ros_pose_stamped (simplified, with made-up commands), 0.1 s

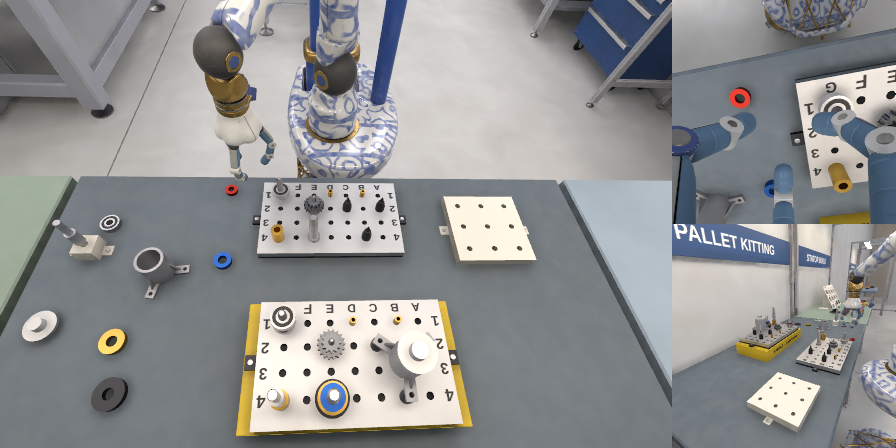R 321 -200 982, -1 0 -100, 65 76 0, 54, tips 0 -35 146, 30 17 146, -31 17 147. Base. Camera 820 -50 1525, -53 6 -85, 3 100 5
pose: {position: {x: 0.3213, y: -0.2001, z: 0.9815}, orientation: {x: -0.348, y: -0.937, z: 0.001, w: 0.005}}
gripper: {position: 0.0536}
thumb: {thumb_x: 0.0000, thumb_y: -0.0347, thumb_z: 0.1462}
index: {index_x: 0.0299, index_y: 0.0174, index_z: 0.1462}
middle: {middle_x: -0.0306, middle_y: 0.0171, middle_z: 0.1465}
base: {forward: 0.0000, left: 0.0000, turn_left: 0.000}

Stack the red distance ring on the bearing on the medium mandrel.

pose: {position: {x: 0.3141, y: -0.2378, z: 0.9668}, orientation: {x: -0.352, y: -0.936, z: 0.002, w: 0.005}}
gripper: {position: 0.0538}
thumb: {thumb_x: 0.0000, thumb_y: -0.0340, thumb_z: 0.1462}
index: {index_x: 0.0299, index_y: 0.0177, index_z: 0.1461}
middle: {middle_x: -0.0307, middle_y: 0.0171, middle_z: 0.1465}
